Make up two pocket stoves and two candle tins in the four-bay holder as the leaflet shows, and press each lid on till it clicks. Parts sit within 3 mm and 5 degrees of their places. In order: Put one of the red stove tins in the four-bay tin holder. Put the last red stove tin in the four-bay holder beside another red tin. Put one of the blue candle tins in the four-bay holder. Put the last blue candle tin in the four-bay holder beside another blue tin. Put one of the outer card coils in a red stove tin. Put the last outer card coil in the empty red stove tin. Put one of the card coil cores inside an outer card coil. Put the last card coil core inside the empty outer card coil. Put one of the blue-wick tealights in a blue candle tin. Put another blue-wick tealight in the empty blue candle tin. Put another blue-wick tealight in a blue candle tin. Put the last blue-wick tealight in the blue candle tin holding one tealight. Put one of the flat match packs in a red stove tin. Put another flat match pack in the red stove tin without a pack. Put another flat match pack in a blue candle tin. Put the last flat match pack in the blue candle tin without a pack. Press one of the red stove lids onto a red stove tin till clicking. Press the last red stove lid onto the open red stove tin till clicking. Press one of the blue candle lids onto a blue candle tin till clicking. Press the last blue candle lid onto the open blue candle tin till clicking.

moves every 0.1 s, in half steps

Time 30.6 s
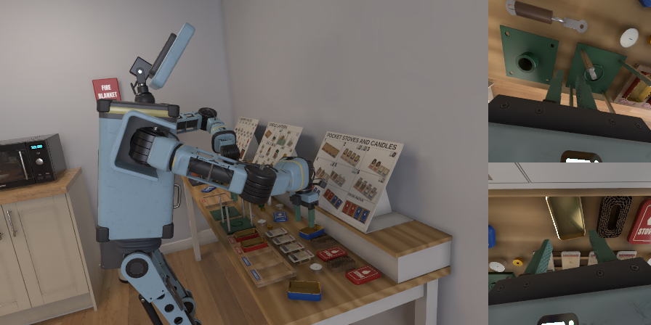C513 R545632532499600500551500414064e502568470 L477622590500600500534500406022e450534654

R512510502
hold
hold
hold
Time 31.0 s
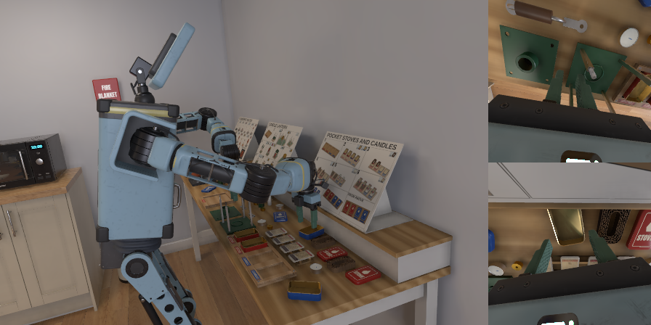C513 R548633532500600500553500415064e502568471 L477622590500600500533500406022e450534654

R498516499498502499500e502500501
R498530499498504499500e499506504
R498538499500504500500
R500532500
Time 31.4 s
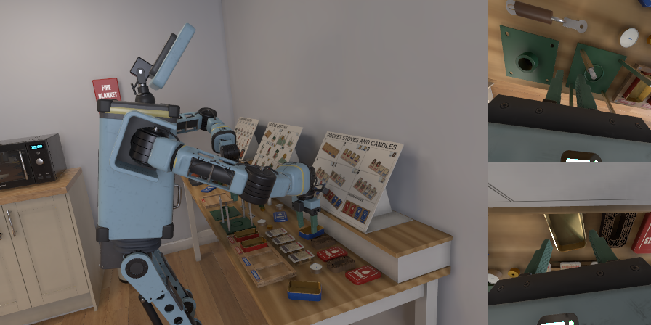C513 R548639532500600499551499414064e502569472 L477622590500600500534500406022e450534654

R500524500
R502510501
R500502500
hold
hold
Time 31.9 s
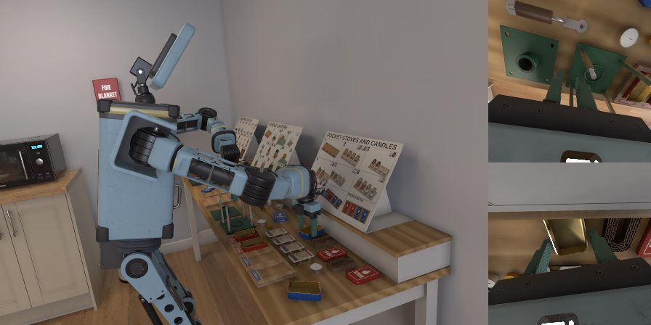C513 R548642532500600499551500414064e501571473 L477622590500600500534500406022e450534654

R500500500500500500485
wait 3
R500500500500500500492
hold
hold
